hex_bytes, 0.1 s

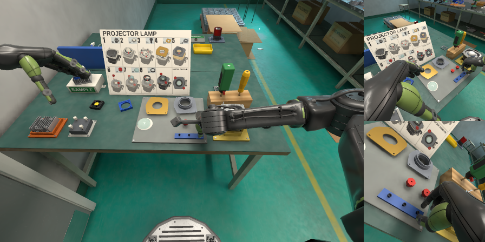R 72 517 364, 0 100 0, 2 0 100, 6, tips 15 31 124, 16 62 125, 6 44 74, -10 40 66, -21 39 59. L -297 266 337, 54 82 -21, -35 -1 -94, 96, tips 15 12 123, 21 -106 124, 4 -106 125, -13 -107 122, -28 -104 102. Base. Head -1 51. Camera 553, 0 78 63, 100 0 0

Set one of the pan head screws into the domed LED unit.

806801839800800800EF4800800800800800800800800800800800800800800800800800800800800800000800800800800800800800800800800800800800800800800800800800800
